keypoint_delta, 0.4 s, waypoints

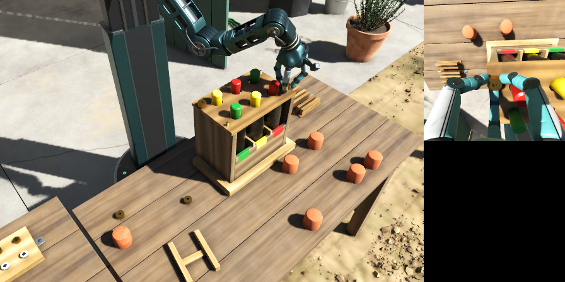R 252 747 987, 0 100 0, -99 0 -16, 22, tips 0 -19 151, 17 10 151, -16 9 151. Base. Camera 1037, 0 72 70, 100 0 0

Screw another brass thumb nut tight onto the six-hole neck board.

R499500500503499509498499492t500499500i501500500m498501499 B500500500
